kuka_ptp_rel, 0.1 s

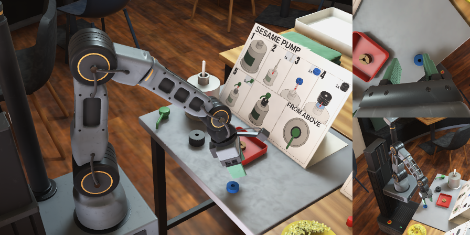R joints 18 -1 132 -14 27 -152, 412 -138 71, 32 -22 -92, -57 -82 0, 52. Torso joints 343. Base. Camera -174 -798 885, 41 69 -60, 86 -52 -1

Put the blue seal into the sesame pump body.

PTP_REL {A1 0.74, A2 -0.08, A3 0.44, A4 0.24, A5 -0.35, A6 -0.23}
